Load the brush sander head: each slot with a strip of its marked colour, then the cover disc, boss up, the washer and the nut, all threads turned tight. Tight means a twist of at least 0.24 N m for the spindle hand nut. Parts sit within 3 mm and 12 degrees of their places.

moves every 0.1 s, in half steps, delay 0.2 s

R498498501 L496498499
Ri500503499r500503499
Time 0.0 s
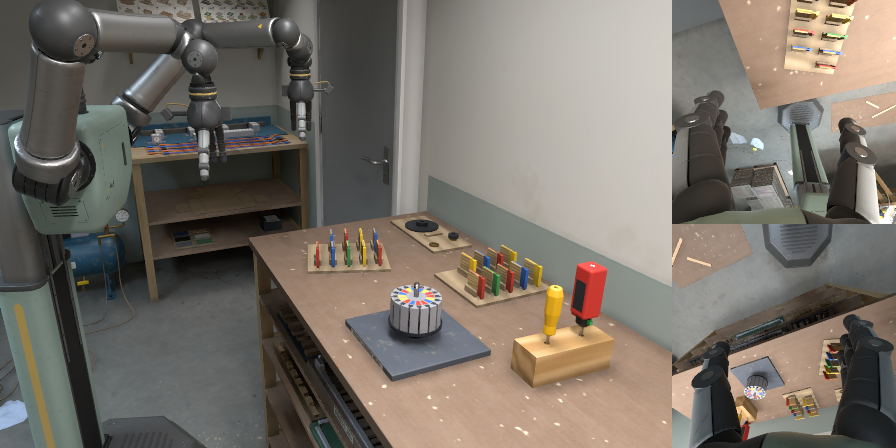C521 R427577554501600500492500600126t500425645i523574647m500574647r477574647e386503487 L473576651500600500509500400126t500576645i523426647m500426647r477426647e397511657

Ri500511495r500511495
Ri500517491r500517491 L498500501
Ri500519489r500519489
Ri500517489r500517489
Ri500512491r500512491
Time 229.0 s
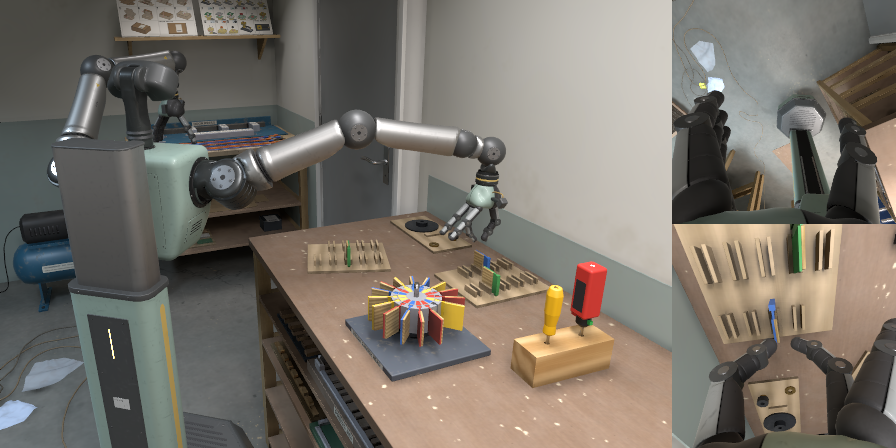C521 R598643599495600495407494463015t500483645i523603629m500516646r477603629e512569595 L350600744500600501597500475126t500576645i523426647m500426647r477426647e317535674

hold
hold
hold
hold
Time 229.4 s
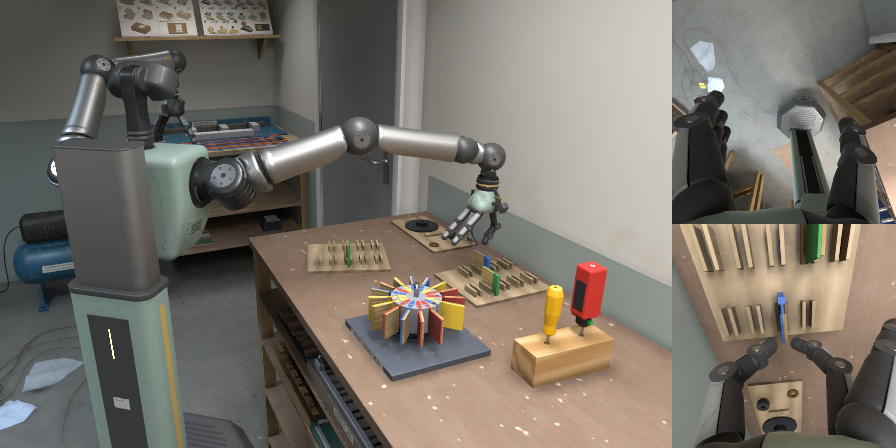C521 R599645600496600495408494462015t500483645i523603629m500516646r477603629e512570595 L349600743500600501597500475126t500576645i523426647m500426647r477426647e317535674

R497498499
R496502499
R496510499
R495520497
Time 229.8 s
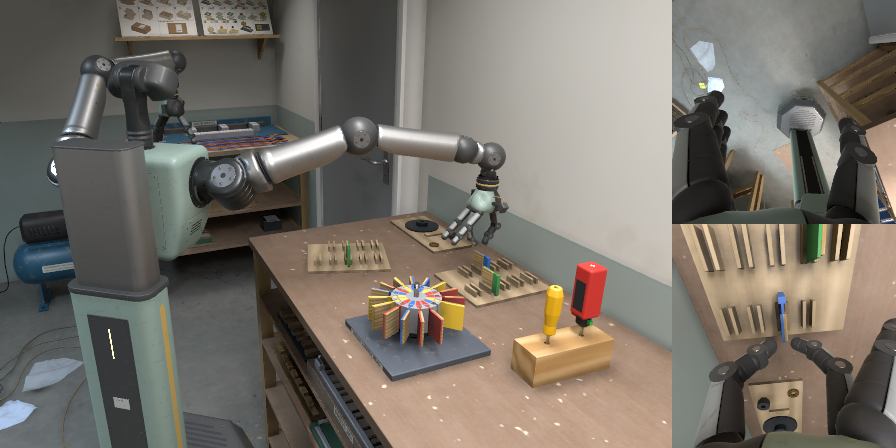C521 R599646600496600495407494462015t500483645i523603629m500516646r477603629e512570595 L350600743500600501597500475126t500576645i523426647m500426647r477426647e318535674

R495532497
R495534497
R497526499
R497512499
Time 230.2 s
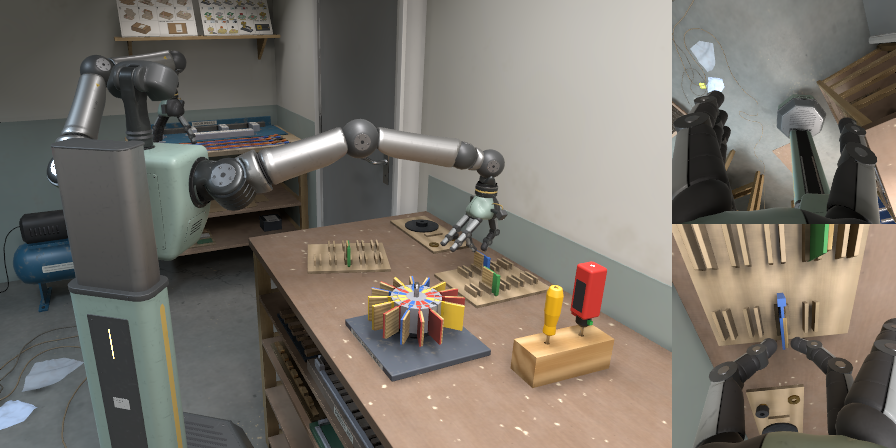C521 R598652600496600495407494463015t500483645i523603629m500516646r477603629e513572595 L350600743500600501597500475126t500576645i523426647m500426647r477426647e318535674

R497502499
R495498497
hold
hold
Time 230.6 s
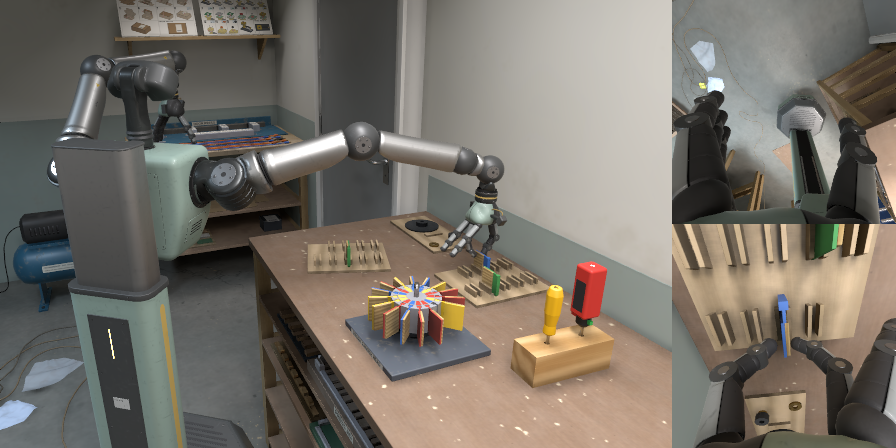C521 R599654600496600495407494463015t500483645i523603629m500516646r477603629e513573595 L350600744500600501597500475126t500576645i523426647m500426647r477426647e318535674

hold
hold
R496496499
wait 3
Rt500508500i500501499m500491498r500501499
hold
Rt500507500m500491498
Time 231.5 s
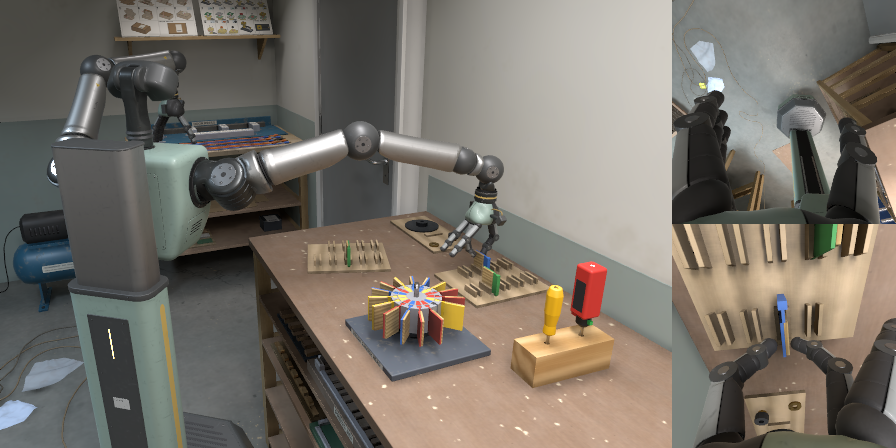C521 R598654600496600495407494463009t500485645i523603629m500512646r477603629e513573595 L350600743500600501597500475126t500576645i523426647m500426647r477426647e318535674

Rt500505500m500492498
R497496497t500507500m500491498
Rt500509498m500490497
Rt500511497m500489496
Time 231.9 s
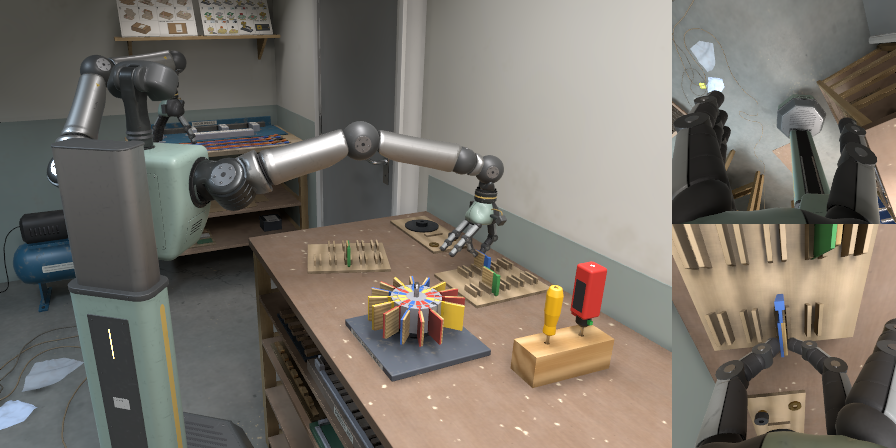C521 R598654600496600495407494463004t500488646i523604628m500510646r477604628e513573595 L350600743500600501597500475126t500576645i523426647m500426647r477426647e318535674

Rt500512495m500487494
Rt500512494
Rt500512492
hold
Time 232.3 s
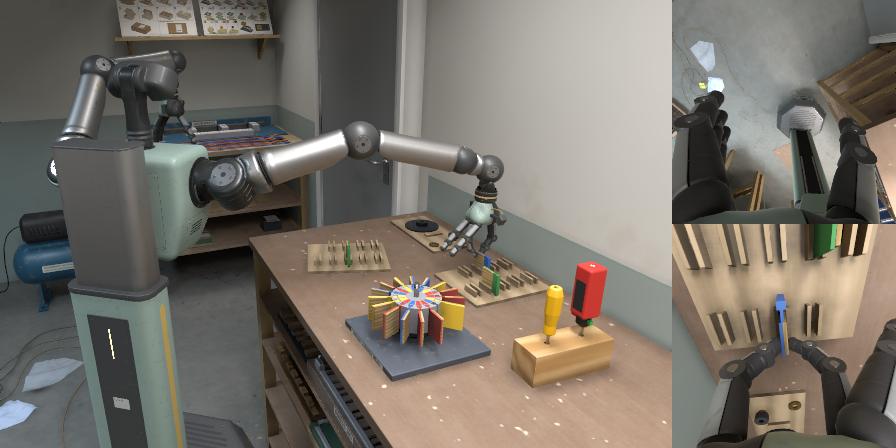C521 R598654600496600495407494463003t500490646i523604628m500511647r477604628e513573595 L350600744500600501597500475126t500576645i523426647m500426647r477426647e318535674

hold
R496484499
R496466499
R496440499
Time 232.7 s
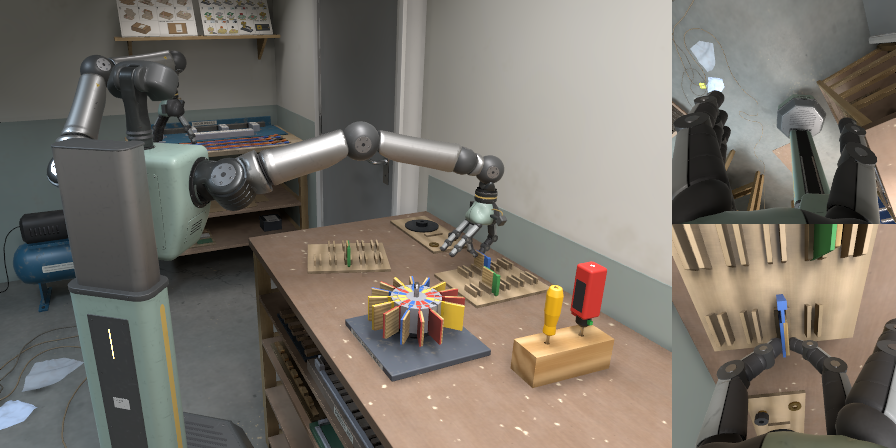C521 R598652600496600495407494463003t500490644i523604628m500511646r477604628e513572594 L350600743500600501597500475126t500576645i523426647m500426647r477426647e318535674

R495420497502502499500
R493408492500512500500
R489410479498524501500
R480420452498540501500
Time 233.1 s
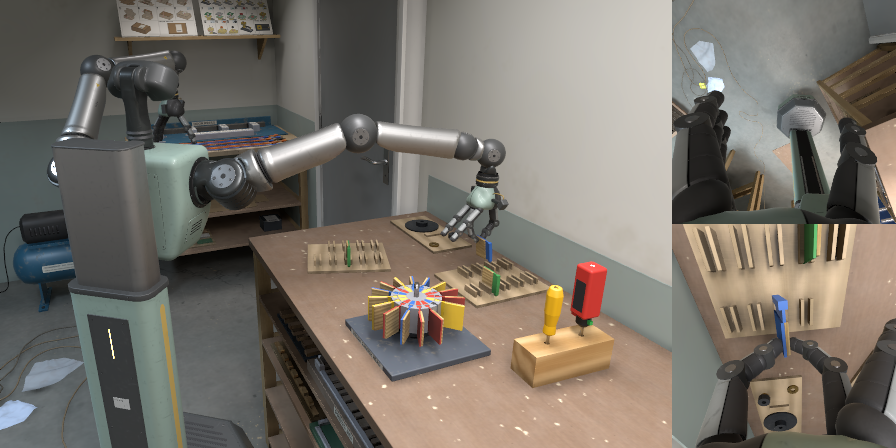C521 R598638599496600496406494466003t500491644i523604628m500511647r477604628e511566594 L349600744500600501597500475126t500576645i523426647m500426647r477426647e318535674

R468434422501558502500
R458454400501574504500
R454474389500584506500
R454488387500590506500
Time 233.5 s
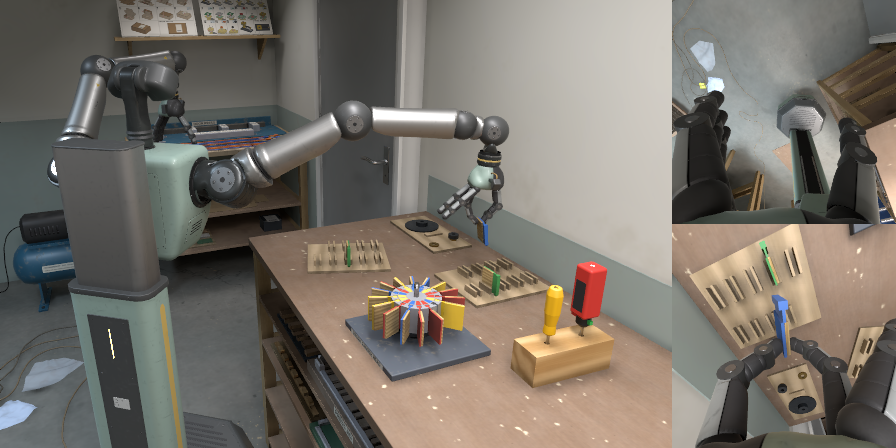C521 R593624585493600498400493506003t500491644i523604628m500511647r477604628e507557587 L350600744500600501597500475126t500576645i523426647m500426647r477426647e318535674

R454496387501594504500
R455498391501594504500
R456498394502594506500e495506441
R457500396502594506500e495512441
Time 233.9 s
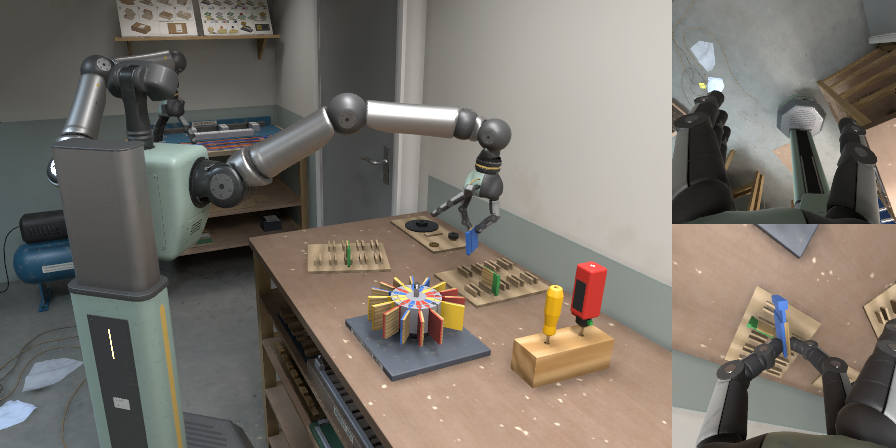C521 R582623558491599507433488573003t500491644i523604628m500511647r477604628e503552573 L350600743500600501597500475126t500576645i523426647m500426647r477426647e318535674

R457500396503594503500e489512434
R456500393503592503500e484512427
R452500389503592503500e474508422
R451498386503592503500e459500417
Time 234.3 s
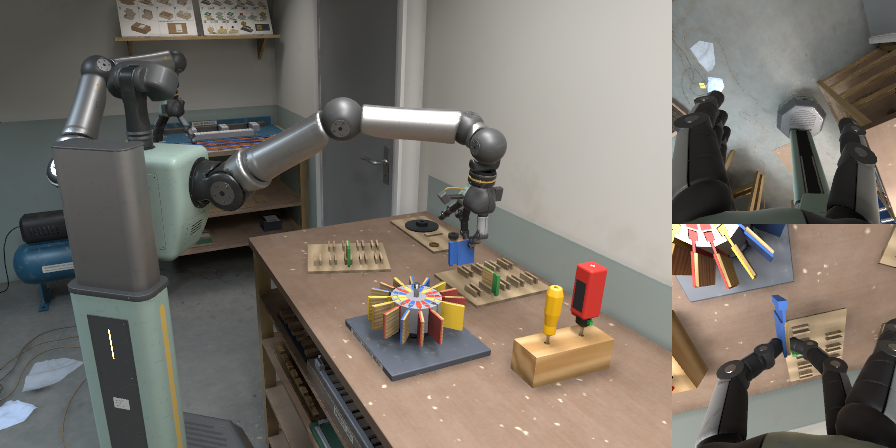C521 R574623536497599515496485599003t500491644i523604628m500511647r477604628e500554557 L350600743500600501597500475126t500576645i523426647m500426647r477426647e318536674

R448500382504588501500e446496413
R449500384504580499500e446500419
R451502392502568499500e460510437
R461506408500548500500e478514459
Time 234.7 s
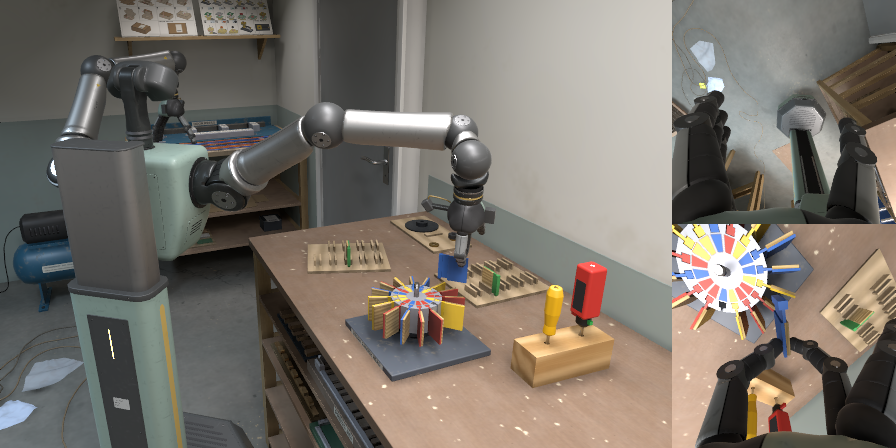C521 R564623512508598518555481581003t500491644i523604628m500511647r477604628e489554538 L349600743500600501597500475126t500576645i523426647m500426647r477426647e318536674

R469510426500528500500
R480512452500512500500
R487510475
R495506491
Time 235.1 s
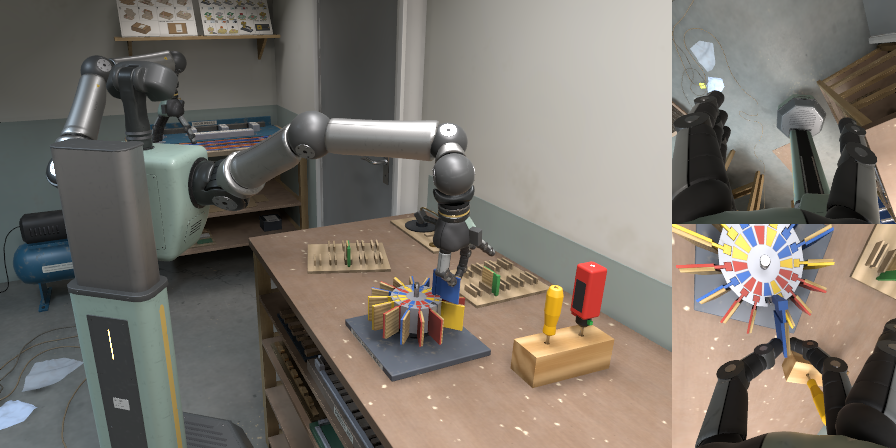C521 R559626498511598516570480569003t500491644i523604628m500511647r477604628e485557530 L350600743500600501597500475126t500576645i523426647m500426647r477426647e318536674

R497500499498500501500
hold
hold
hold
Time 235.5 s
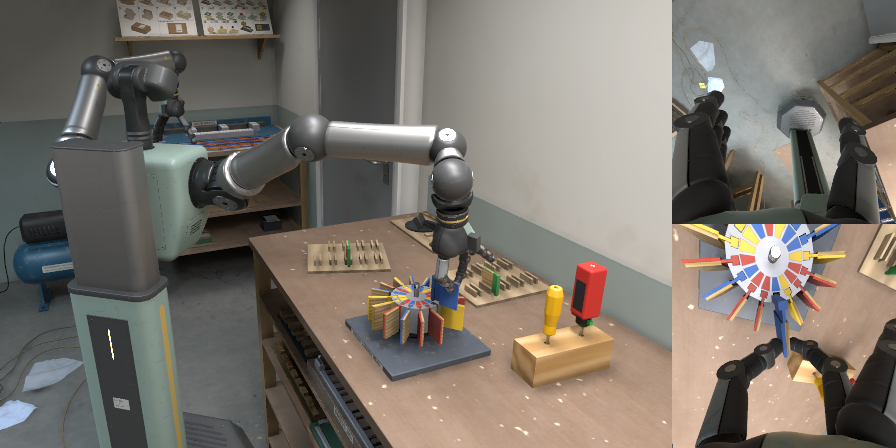C521 R558626498511598515570481569003t500491644i523604628m500511647r477604628e485557530 L350600743500600501597500475126t500576645i523426647m500426647r477426647e318536674

hold
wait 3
R497502499501500497500
R498504501503500497500
R496504501
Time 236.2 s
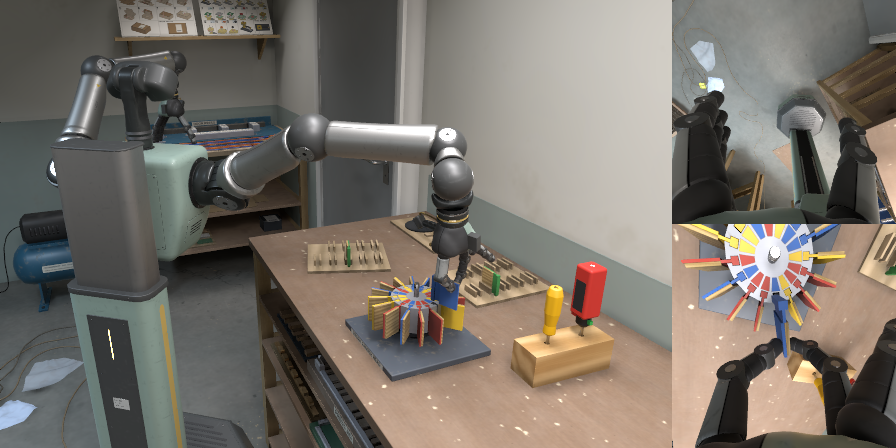C521 R559627498512598516569480569003t500491644i523604628m500511647r477604628e485558529 L350600743500600501597500475126t500576645i523426647m500426647r477426647e318536674

R496504501501502497500
R498506501501502497500
R497506499
R497508499
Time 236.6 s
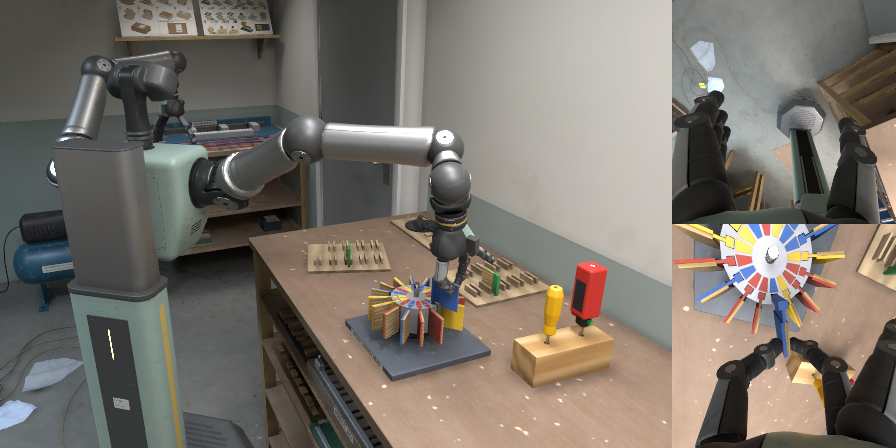C521 R559628498513598517570479568003t500491644i523604628m500511647r477604628e483558527 L350600743500600501597500475126t500576645i523426647m500426647r477426647e318536674

R497510499
R497510499
R497508499
R497504499
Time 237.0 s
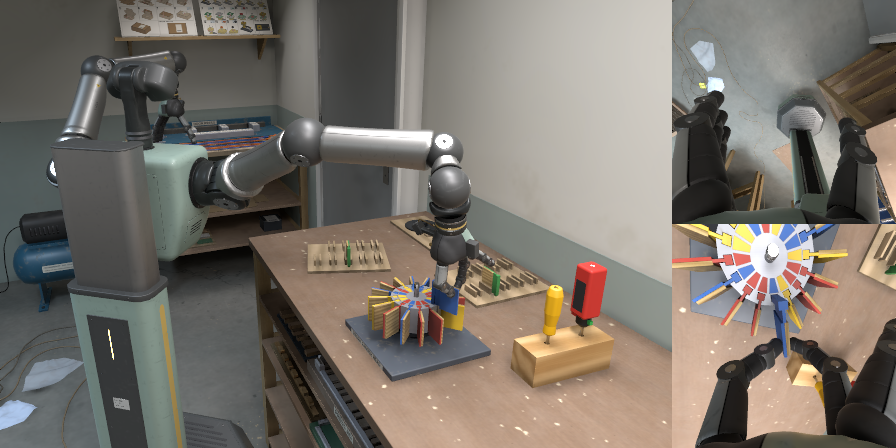C521 R559630498513598517570479568003t500491644i523604628m500511647r477604628e482559526 L350600743500600501597500475126t500576645i523426647m500426647r477426647e318536674

hold
hold
R496506499
R497516499
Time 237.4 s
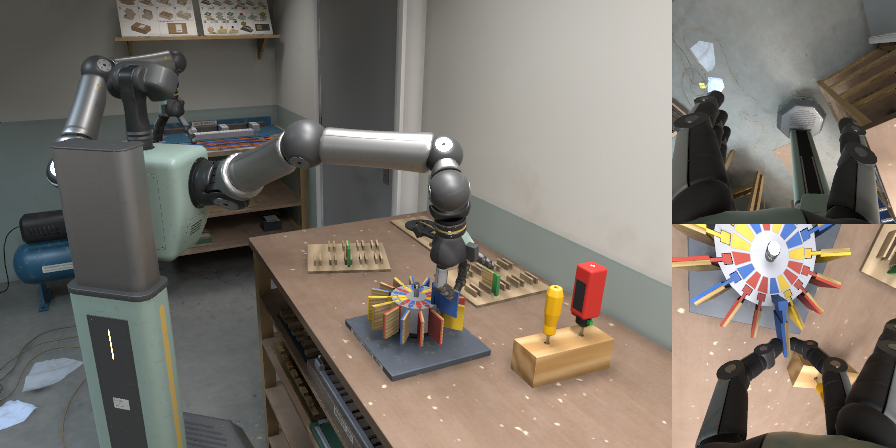C521 R559631498513598517570479568003t500491644i523604628m500511647r477604628e482560526 L350600743500600501597500475126t500576645i523426647m500426647r477426647e318536674

R497530499
R497540499
R497540499
R497536499
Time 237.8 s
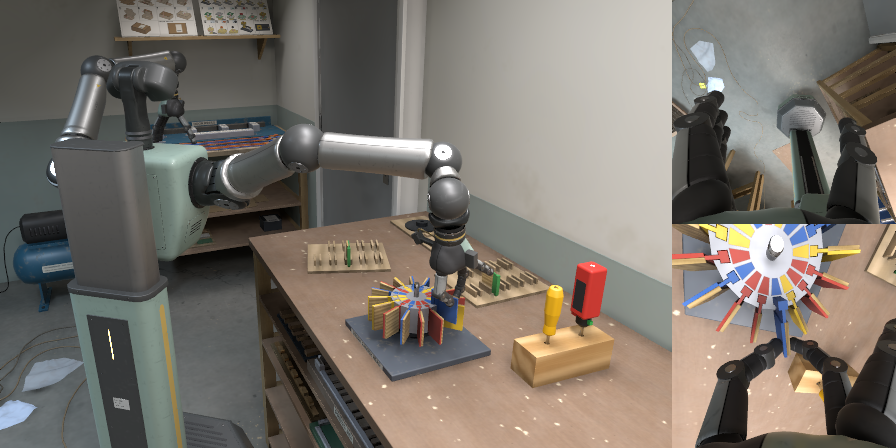C521 R559638498513598517570478568003t500491644i523604628m500511647r477604628e481563523 L350600743500600501597500475126t500576645i523426647m500426647r477426647e318536674

R497528499
R497516499
R497508499
hold
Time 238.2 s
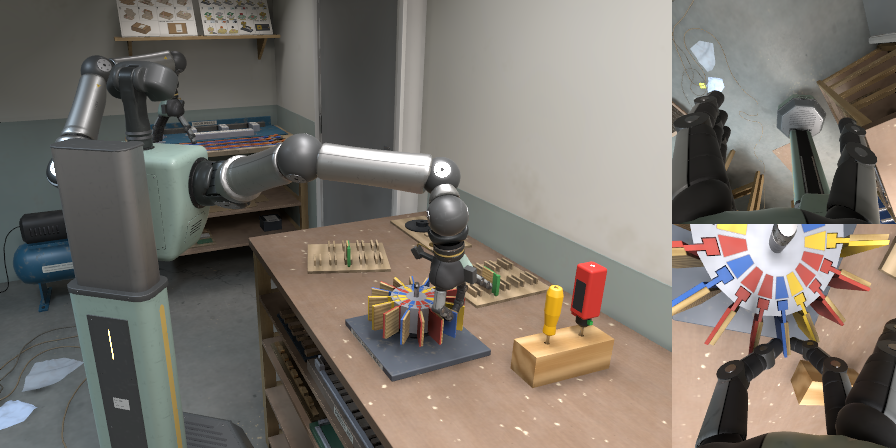C521 R559644498513598517570478568003t500491644i523604628m500511647r477604628e480566520 L350600743500600501597500475126t500576645i523426647m500426647r477426647e318536674

hold
hold
Rt500499501m500492497
Rt500499500m500499500
R497498499m500501500
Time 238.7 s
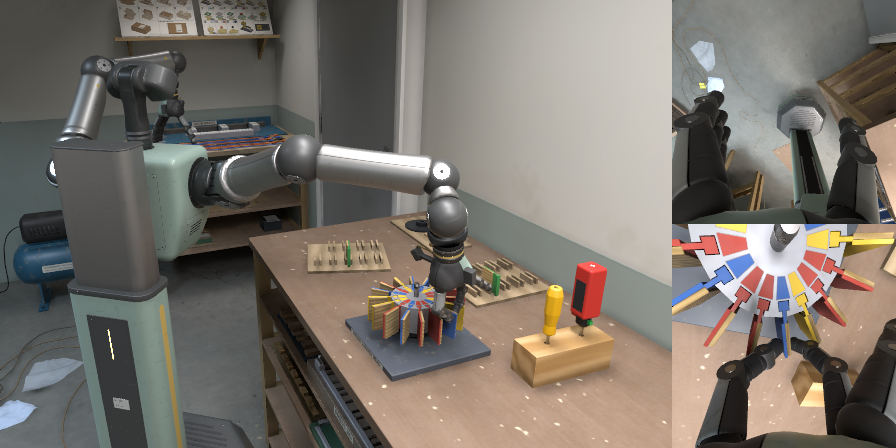C521 R559644498514598517570478568003t500492643i523604628m500512647r477604628e480567520 L349601743500600501597500475126t500576645i523426647m500426647r477426647e318536674

R497496499
R497488499t500499500m500501500
R497476499
R497460499t500496500m500503500
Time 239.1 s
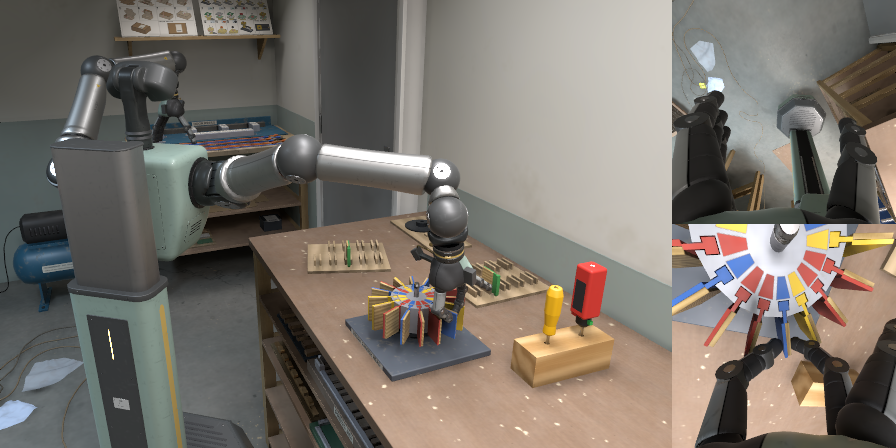C521 R559643498513598517570479568006t500490644i523604628m500514647r477604628e480566520 L350600743500600501597500475126t500576645i523426647m500426647r477426647e318536674

R497450499
R497456499m500502500
R498470501t500497500i500499501m500500499r500499501
R497486499t500497501
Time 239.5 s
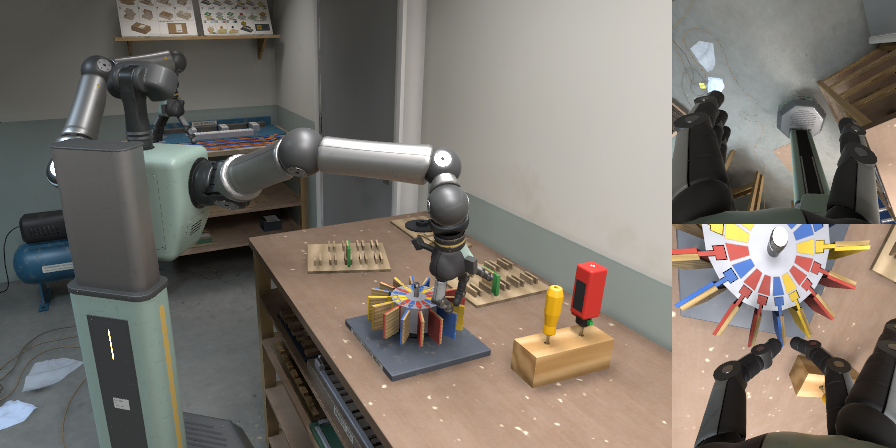C521 R559634498513598517570479568012t500487644i523604628m500516647r477604628e481562524 L349600744500600501597500475126t500576645i523426647m500426647r477426647e318536674

R497496499
Rt500498501
hold
Rt500498500
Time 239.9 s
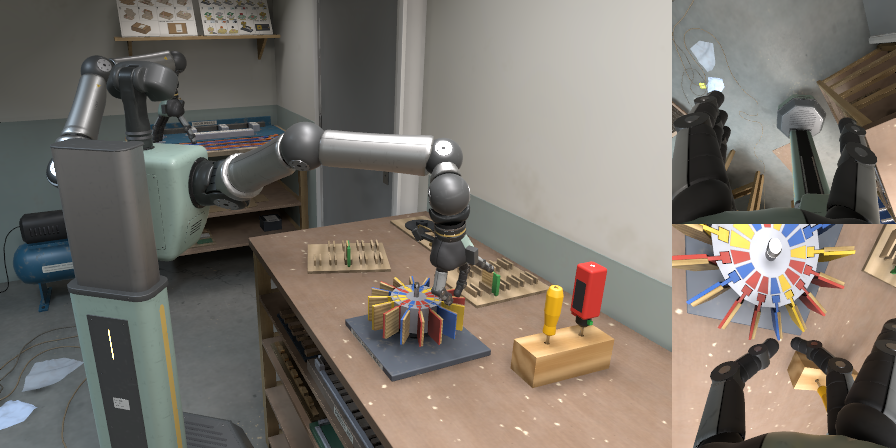C521 R559633498513598517570479568014t500484645i523603629m500515646r477603629e482561525 L350600743500600501597500475126t500576645i523426647m500426647r477426647e318536674

Rt500491503i500496503m500508503r500496503
Rt500476506i500488510m500526506r500488510
Rt500453503i500479514m500542504r500479514
Rt500451499i500475514m500547498r500475514
Rt500459495m500532496
Rt500477495m500522495
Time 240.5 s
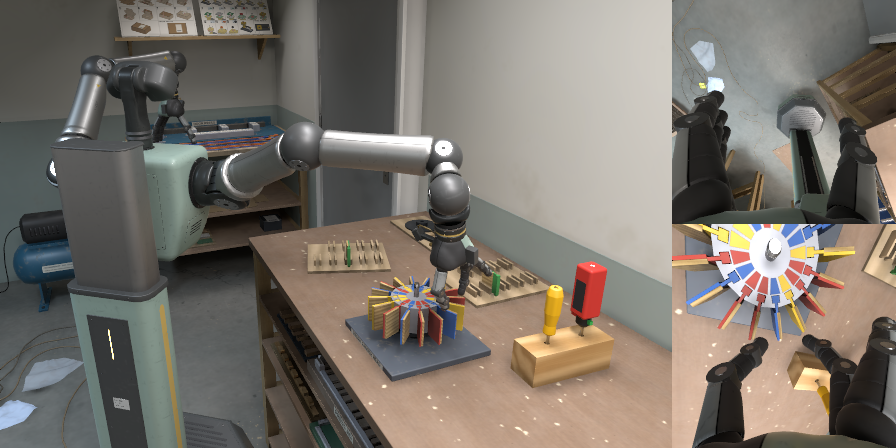C521 R559633498513598517570479568087t500448651i523584642m500552652r477584642e482561525 L350600743500600501597500475126t500576645i523426647m500426647r477426647e318536674

Rt500488496
hold
R497496499t500499499i500497501m500500499r500497501
R499488504500498500500t500504499i500494500m500495499r500494500
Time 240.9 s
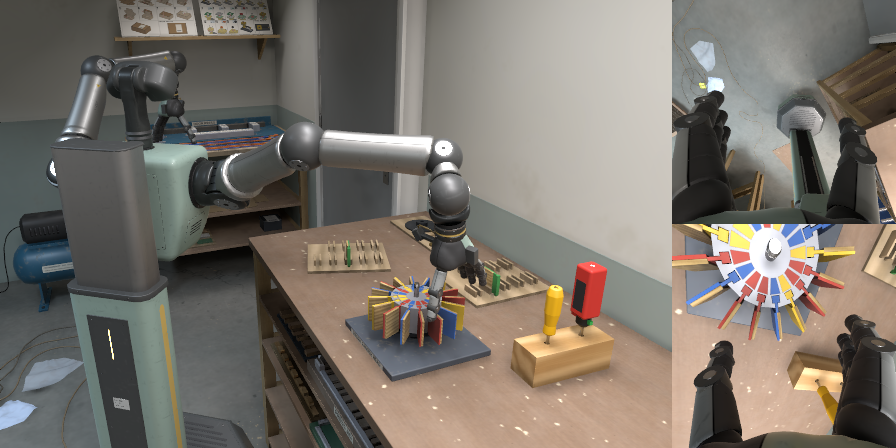C521 R559633498513598517570479568126t500426646i523574646m500574647r477575646e482561525 L350600743500600501597500475126t500576645i523426647m500426647r477426647e318536674

R502478518500494500500t500508499i500491500m500492499r500490500e503480514
R508476548498488501500t500510500i500489500m500490500r500489500e497470518
R515476577498484501500t500510500i500489500m500490500r500489500e498470520
R521484601496478501500t500508500i500489500m500489500r500490500
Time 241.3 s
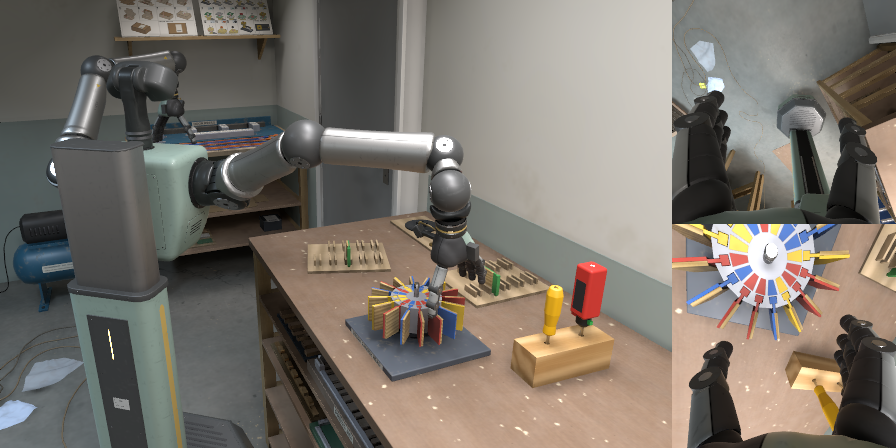C521 R560629503512598517566479572115t500433645i523565647m500565647r477564647e482557527 L350600743500600501597500475126t500576645i523426647m500426647r477426647e318536674

R527492618496470501500t500507499i500489500m500489500r500489500
R527500626496464501500t500506499i500489500m500489500r500489500
R529504623494462502500t500506499i500488500m500489500r500488500
R529504623494460502500t500507500i500488500m500488500r500488500
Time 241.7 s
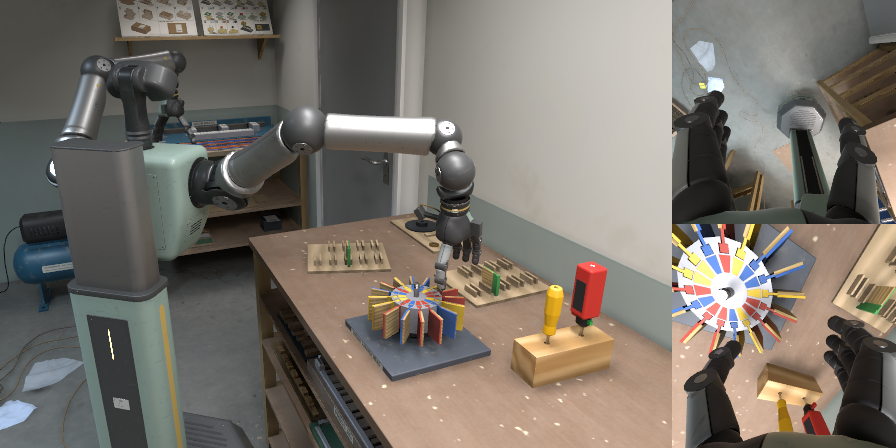C521 R565628528507598516550483585094t500441645i523552647m500553647r477552647e484552533 L350601744500600501597500475126t500576645i523426647m500426647r477426647e318536674

R527504626494458500500t500508500i500488500m500488500r500488500
R527502624493456498500t500509500i500495500m500495500r500495500
R526502622494454500500t500510500i500496500m500495500r500496500
R527502626494454500500t500510500i500498500m500497500r500498500
